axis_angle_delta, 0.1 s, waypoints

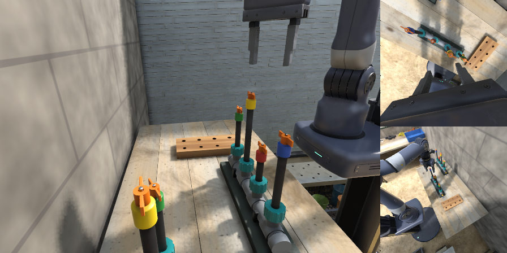R 421 194 351, 0 0 -100, 71 -71 0, 60. Base. Camera 628 636 401, -7 -92 -39, -99 10 -4

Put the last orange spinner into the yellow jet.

done
